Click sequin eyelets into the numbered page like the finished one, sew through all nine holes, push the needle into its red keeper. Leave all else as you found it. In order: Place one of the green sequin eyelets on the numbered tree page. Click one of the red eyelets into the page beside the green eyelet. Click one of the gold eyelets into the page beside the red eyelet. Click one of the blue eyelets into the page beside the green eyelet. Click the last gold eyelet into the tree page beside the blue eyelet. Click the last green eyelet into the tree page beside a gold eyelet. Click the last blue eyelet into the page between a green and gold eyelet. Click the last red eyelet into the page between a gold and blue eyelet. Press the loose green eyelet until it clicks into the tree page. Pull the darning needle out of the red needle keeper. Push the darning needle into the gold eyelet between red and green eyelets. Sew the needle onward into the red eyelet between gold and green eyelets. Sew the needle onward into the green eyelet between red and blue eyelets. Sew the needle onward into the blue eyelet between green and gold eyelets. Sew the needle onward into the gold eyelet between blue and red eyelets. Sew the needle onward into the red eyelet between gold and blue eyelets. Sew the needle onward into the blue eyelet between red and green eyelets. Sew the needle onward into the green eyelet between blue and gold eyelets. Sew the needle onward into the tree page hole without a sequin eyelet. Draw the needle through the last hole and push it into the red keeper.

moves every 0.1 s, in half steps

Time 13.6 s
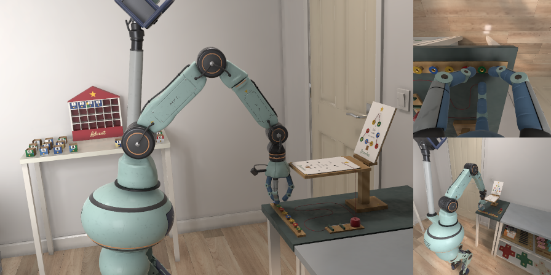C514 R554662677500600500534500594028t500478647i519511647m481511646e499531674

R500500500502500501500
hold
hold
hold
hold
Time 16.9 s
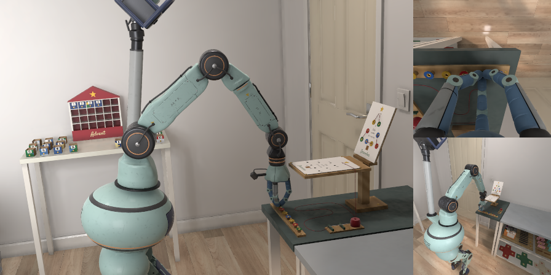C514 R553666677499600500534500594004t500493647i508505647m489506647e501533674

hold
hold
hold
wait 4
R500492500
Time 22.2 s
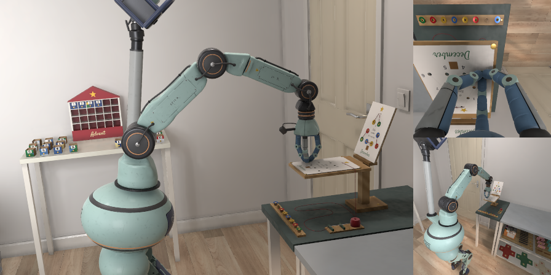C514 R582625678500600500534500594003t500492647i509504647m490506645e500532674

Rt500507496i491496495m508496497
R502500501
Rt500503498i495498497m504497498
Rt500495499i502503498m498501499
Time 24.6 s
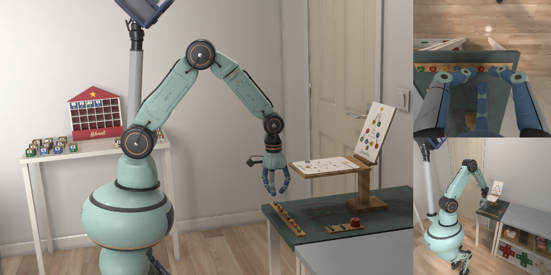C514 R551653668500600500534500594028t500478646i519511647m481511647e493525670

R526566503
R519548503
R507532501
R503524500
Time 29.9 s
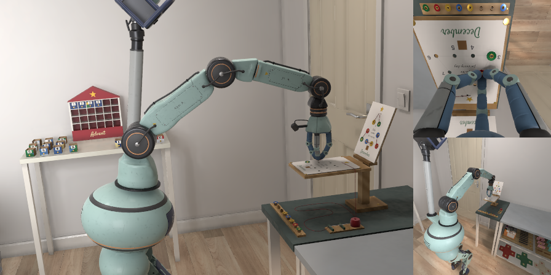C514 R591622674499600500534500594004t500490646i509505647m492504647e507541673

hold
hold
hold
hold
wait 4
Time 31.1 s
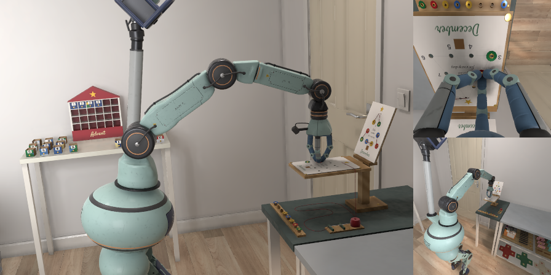C514 R592625675500600500534500594004t500490646i509505647m492504647e508542673

R500518500
R500526500
R500532500
R501536498
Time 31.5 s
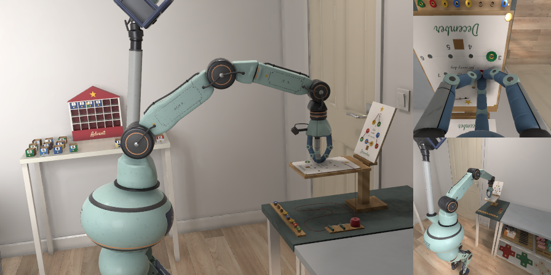C514 R592626675501600500534499594004t500490646i509505646m492504646e508542673

hold
R501534498
R501524498
R501514498
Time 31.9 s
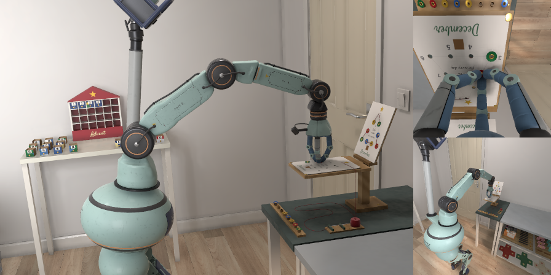C514 R592626675500600500534499594004t500490646i509505646m492504646e508542673

R501504498
R500498500
R500496500
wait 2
Rt500506497i490495494m510495494
Rt500500498i497499497m502499497
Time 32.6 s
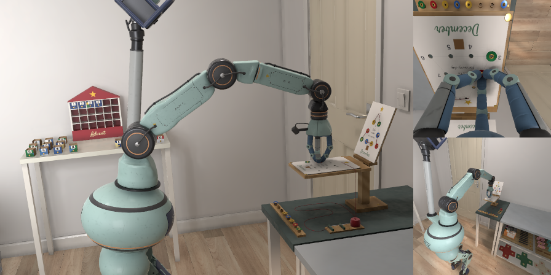C514 R592625675500600500534500594004t500490646i509505647m492504646e507542673

Rt500493500i505503499m494504499
Rt500491501i508505500m491506500
Ri508505501
hold
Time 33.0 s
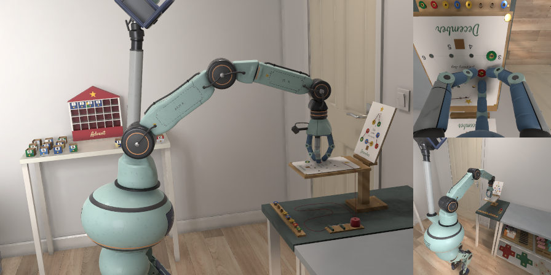C514 R592625675500600500534500594021t500481647i516509646m484509646e507541673

hold
hold
R497490497t500497500i502501500m498501500
R491474495
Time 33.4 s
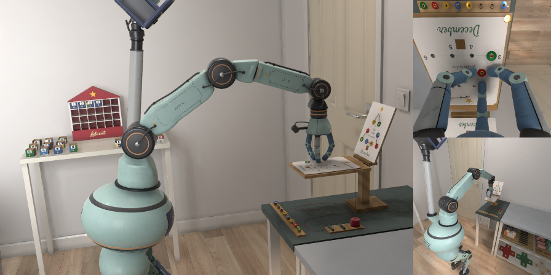C514 R592623675500600500534500594025t500479647i518510647m482510646e507541673

R468470489
R431482479i501501500
R407492471
R401496469
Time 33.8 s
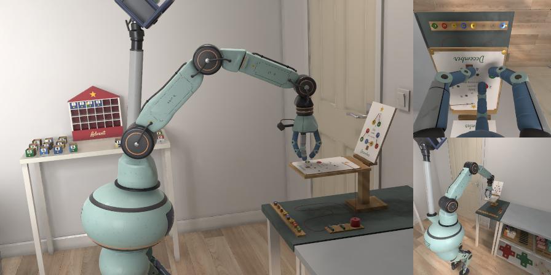C514 R576620670500600500534499594028t500478647i519511647m481511646e496528671

R402498468
R402502468
R411520470
R425546471
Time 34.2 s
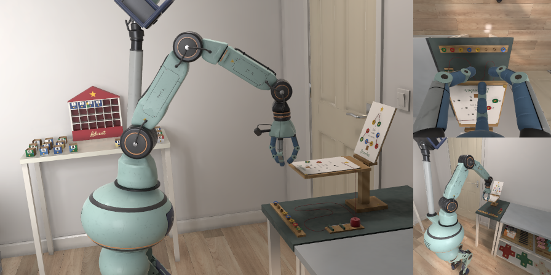C514 R556623662501600500534499594028t500478647i519511647m481511646e481516669

R447572476
R474590484
R495600491
R504602493
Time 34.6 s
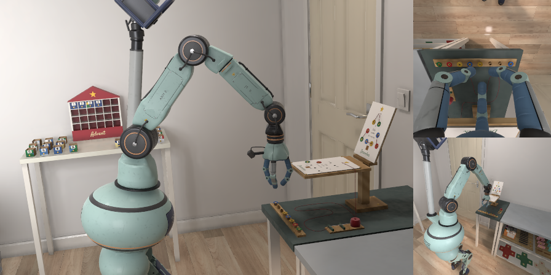C514 R551643659499600500534500594028t500478647i519511647m481511646e486520667

R514598496
R527588499
R530572502
R522556502
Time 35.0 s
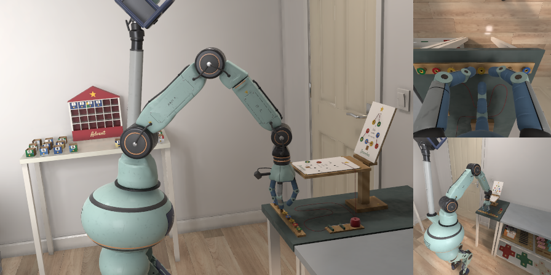C514 R556661659499600500534500594028t500478647i519511647m481511646e499531665

R512538502
R506526499
R500518500
R500508500
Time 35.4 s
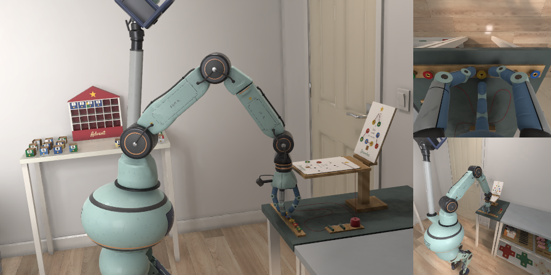C514 R557666659499600500534500594028t500478647i519511647m481511646e503536665

hold
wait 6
Rt500505500i496498500m504498500
Rt500506500
Rt500506500i496498500m504498500
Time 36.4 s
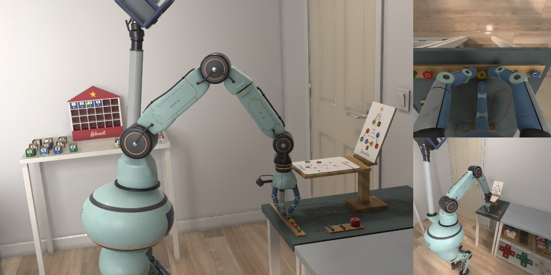C514 R557666659500600500534500594022t500481647i517510647m484510646e503536665

Rt500506500i496497500m504498500
Rt500506500i496497500m504498500
Rt500506500i496497500m504498500
Rt500500499i495497500m504497500
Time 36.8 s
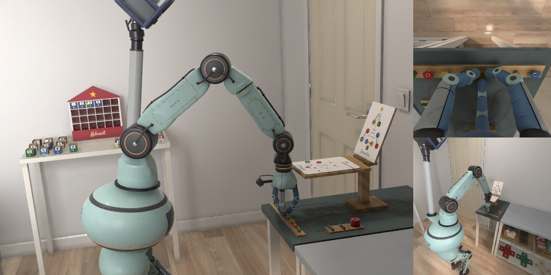C514 R557666659500600500534500594012t500487648i513507647m488507647e503536665

Ri495498500m504497500
Rt500499499i495497500m500499500
Rt500506498i496498497m504498497
Rt500509497i493497495m507496495
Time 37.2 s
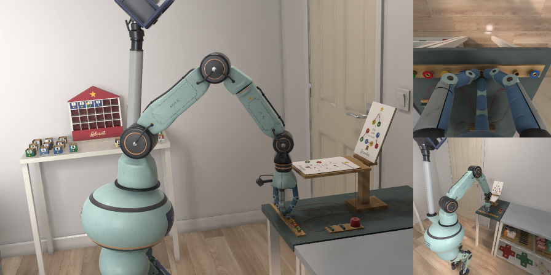C514 R557666659500600500534500594010t500486646i510505648m488506647e503535665

hold
Rt500506498i494497497m507496497
Rt500506497i493495496m508496496
Rt500507497i492494495m509495495
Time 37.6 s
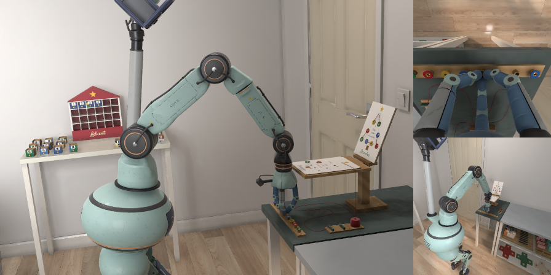C514 R557666659500600500534500594004t500491646i508506646m491505646e503535665

Ri491494494
hold
hold
R500494500
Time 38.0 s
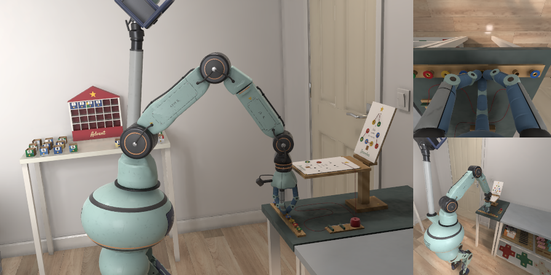C514 R557666659500600500534500594004t500490646i508505646m491506646e503535665

R500486500
R491474498
R480460496
R471438497
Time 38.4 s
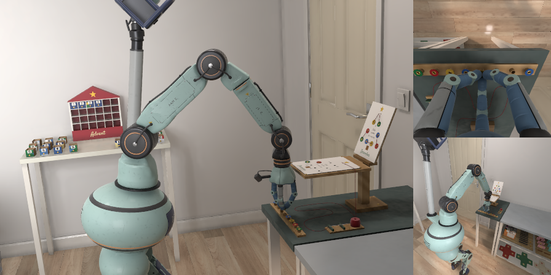C514 R556662659500600500534500594004t500490646i508505646m491505646e499531665

R471416497
R482404500
R495398503500500500500
R503398505
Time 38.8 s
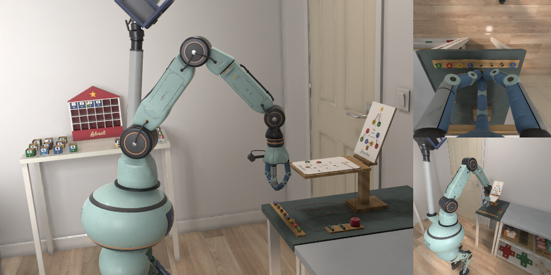C514 R551640659500600500534500594004t500490646i508505646m491505646e486519667

R512400507
R537414512499500502500
R564434517
R586464522
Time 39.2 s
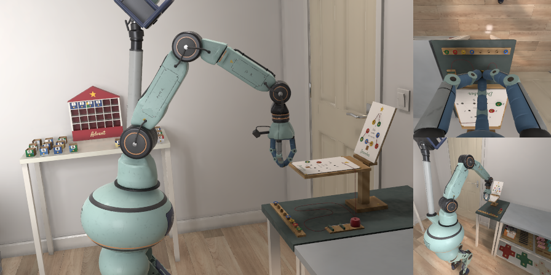C514 R559621661500600500534500594004t500490646i508505646m491505646e482517668

R597488524
R604500525
R603504526
R600506524
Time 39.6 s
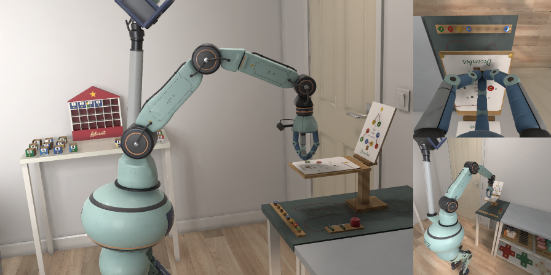C514 R580619667499600499534501594004t500490646i508505646m491505646e498530670

R599506522
R584506521
R565508515
R542512509
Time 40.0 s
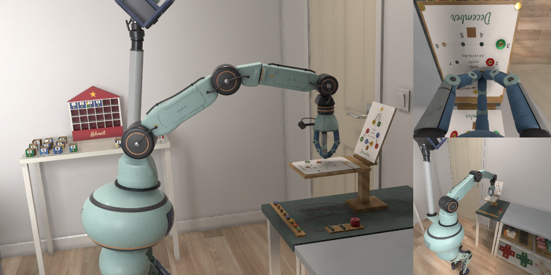C514 R598621671499600500534501594004t500490646i508505646m491505646e512549672

R525516505
R510512503
hold
hold
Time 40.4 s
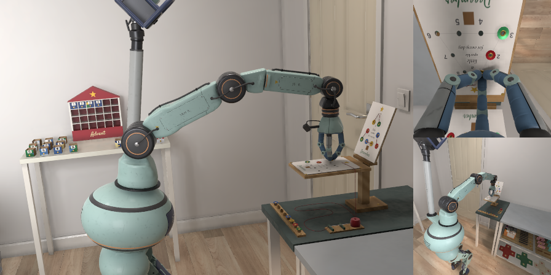C514 R601623672500600500534500594004t500490646i508505646m491505646e515554672

hold
hold
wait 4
R501508498
R501514498
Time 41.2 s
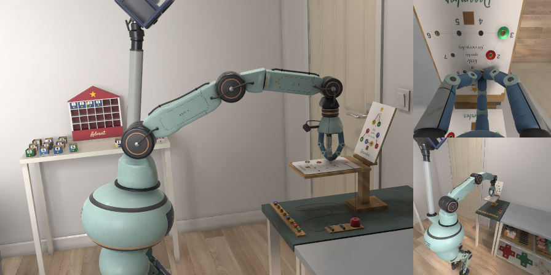C514 R602624672500600500534500594004t500490646i508505646m491505646e515554672

R500516500
R500514500
R500516500
R500524500500500500500
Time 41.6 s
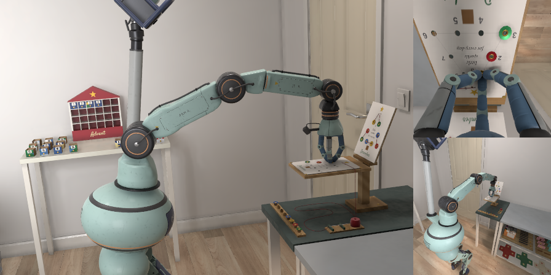C514 R602626672500600500534500594004t500490646i509505646m491505645e515554672

R500530500
R500534500
R502536501
R502534501
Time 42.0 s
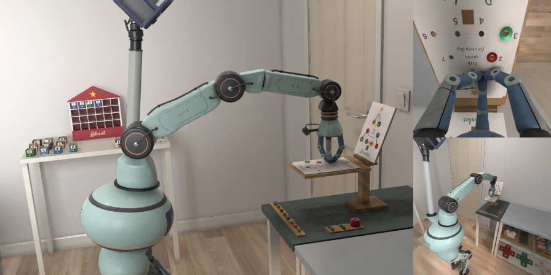C514 R601626672502600499534500594005t500491645i509506645m491506645e515553672

R502524501
R502512501
R502504501
R502496501
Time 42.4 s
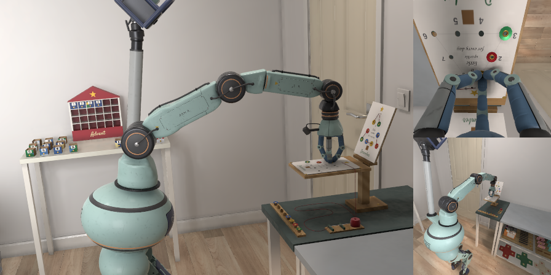C514 R601626672500600499534500594005t500491646i509506645m491506646e515554672

hold
R500496500
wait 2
Rt500506496i492495495m507495495
Rt500500499i499499498m501499498
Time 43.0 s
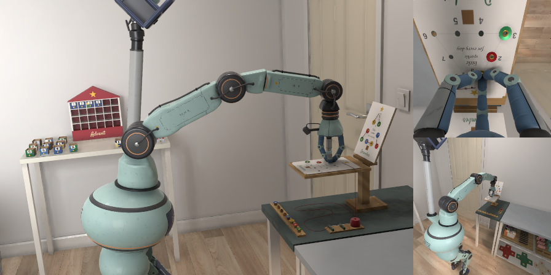C514 R601626672500600500534500594004t500491646i509506646m491506646e515554672

Rt500492500i506503500m495503500
Rt500490501i508504501m492504501
hold
hold
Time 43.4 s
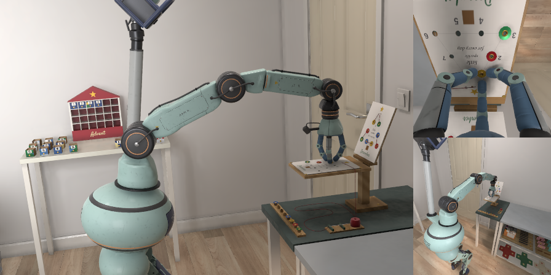C514 R602625672500600500534500594021t500481647i515509646m484509646e515553672

hold
hold
R497490500t500498500i503502500m498501500
R492472501
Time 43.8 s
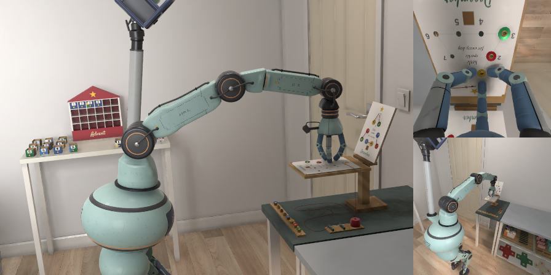C514 R601623672500600500534500594025t500480647i517510646m483510646e514553672

R466470503t500498500m498501500
R428482508
R403492513
R396496512
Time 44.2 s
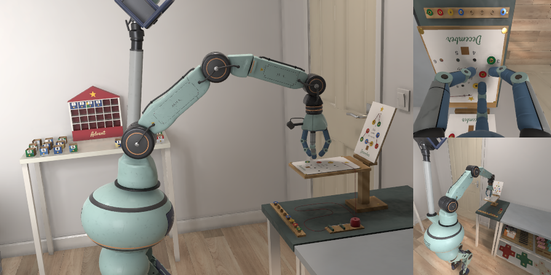C514 R585620674501600500534500594028t500478647i519511646m481511646e503536672

R394498511
R397498511
R397500511
R396504512
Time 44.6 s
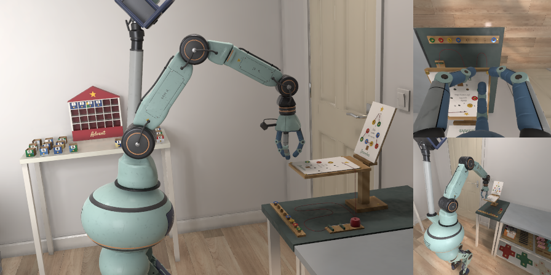C514 R562619676501600500534500594028t500478647i519511646m481511646e485519673

R408522517
R422550521
R446574520
R471592522
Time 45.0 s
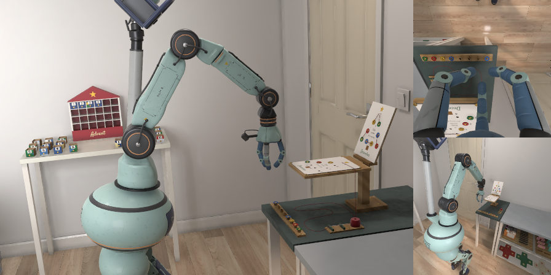C514 R547632681501600500534500594028t500478647i519511646m481511646e478514674

R489600522
R499600520
R511594517
R525586511
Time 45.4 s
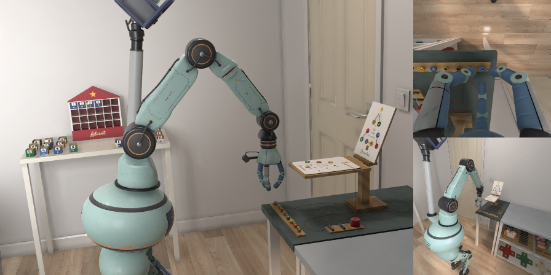C514 R547651684500600500534500594028t500478647i519511646m481511646e490523677

R529572506
R523554504
R514540502
R506528499
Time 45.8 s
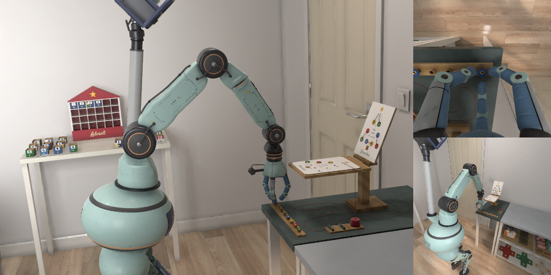C514 R552664686500600500534500594028t500478647i519511646m481511646e500532678

R501518498
hold
hold
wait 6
R499500502
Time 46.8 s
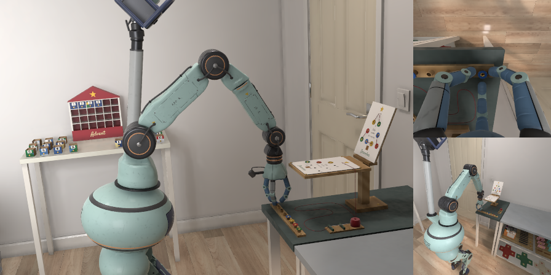C514 R553666685500600500534500594028t500478647i519511646m481511646e501533678

R499500504t500505500i496498500m504498500
hold
Rt500505500i496498500m504498500
Rt500505500i496497500m504498500
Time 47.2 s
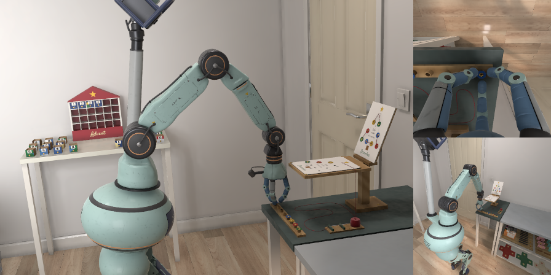C514 R552666686500600500534500594021t500482647i516510647m484509646e501533679

Rt500505500i496497500m504498500
Rt500505500i496497500m504498500
Rt500500499i496498500m504497500
R500500500t500499499i495498500m504497500
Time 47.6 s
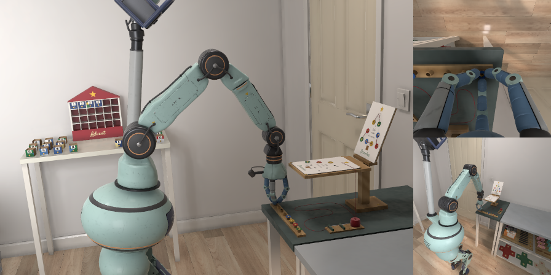C514 R552666686500600500534500594012t500486647i512507647m488507647e501533679

Ri499500500m504497500
Rt500505499i496498498m504498498
Rt500508497i493496495m507497495
hold
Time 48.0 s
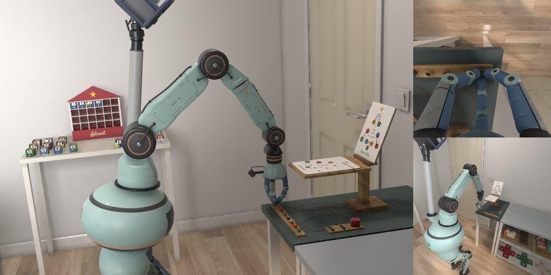C514 R552666686500600500534500594005t500489646i509505646m491505646e501533679

Rt500505498i494496497m505497497
Rt500505498i493496496m506496496
Rt500506498i492495496m507495496
Rt500507497i491495495m509495495
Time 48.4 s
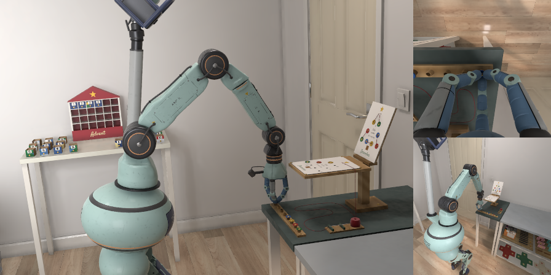C514 R552666686500600500534500594005t500490645i509505646m492505645e501533679

hold
hold
R500494500
R498484499
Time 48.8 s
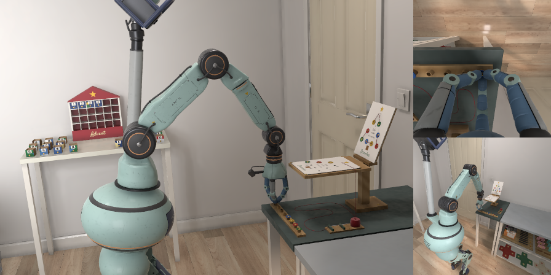C514 R552666686500600500534500594004t500490646i509506646m492506645e500533679

R491470498
R483458496
R474440491
R470422486
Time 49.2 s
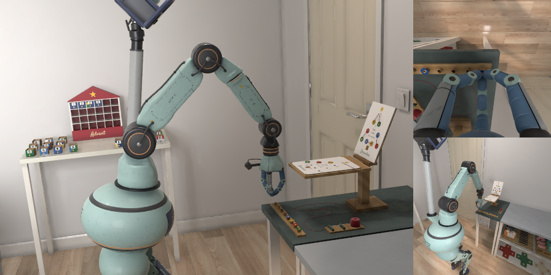C514 R549656685501600500534500594004t500490646i509506646m492506645e493526677

R483408483
R497402482
R507402482502498501500
R514404480
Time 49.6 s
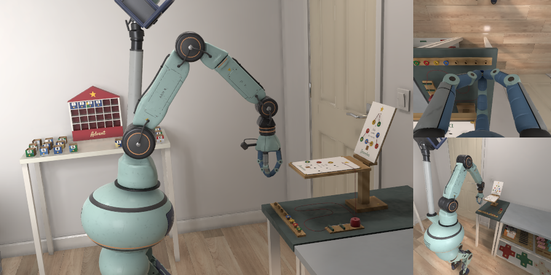C514 R547635681501600500534499594004t500490646i509506646m492506645e480516675

R533414476
R554430472
R577458470
R592486470
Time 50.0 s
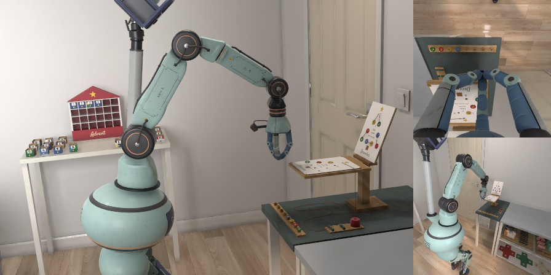C514 R558620675500600501534499594004t500490646i509506646m492506645e481516673

R597500471
R591506475
R576510480
R560512485
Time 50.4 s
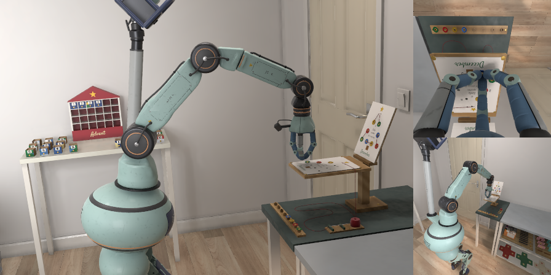C514 R576620670499600501534500594004t500490646i509506646m492506645e496528671

R538514492
R521516500
R509512502
hold
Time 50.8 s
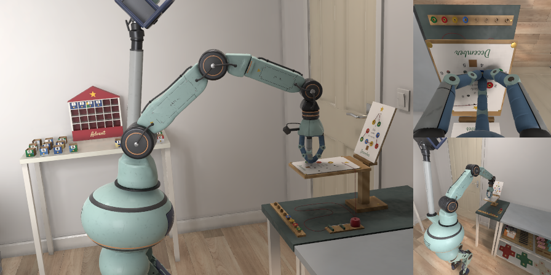C514 R584623669500600500534500594004t500490646i509506646m492506645e501533670

hold
hold
hold
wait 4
R500506500
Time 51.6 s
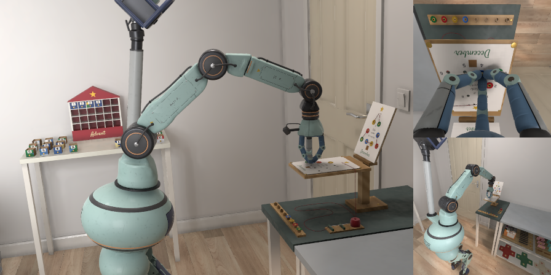C514 R583623669500600500534500594004t500490646i509506646m492506645e501533670

R500512503
R500514503
R500514500
R498516499
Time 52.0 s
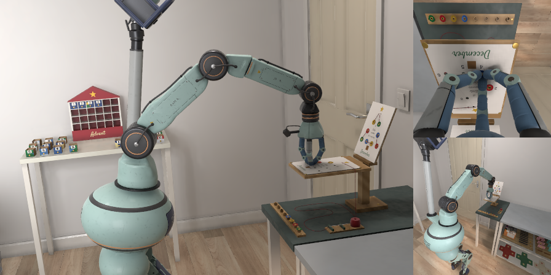C514 R584625669501600500534499594004t500490645i509506646m492506646e501533670

R500524500
R500528500
R500532500
hold
hold
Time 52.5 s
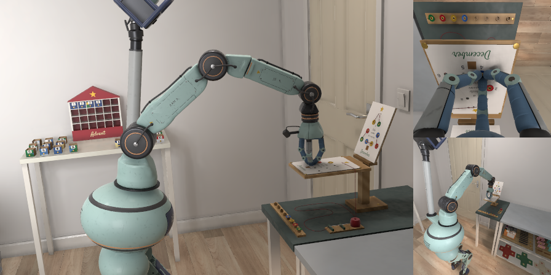C514 R584626669501600500534499594005t500491645i509506645m492506645e501534670

R500522500
R500510500
R499500502
R499494502
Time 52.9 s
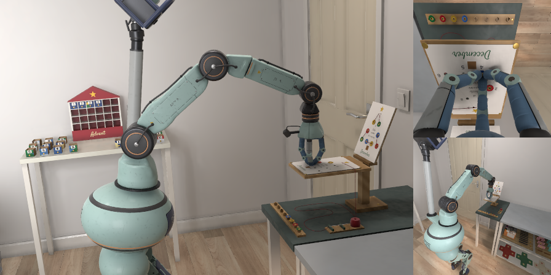C514 R584626669500600500534500594004t500490645i509506646m492506646e501533670

R500492500
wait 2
Rt500505497i492495495m507495495
Rt500499499i498499498m501499498
Rt500493501i505503500m494503500
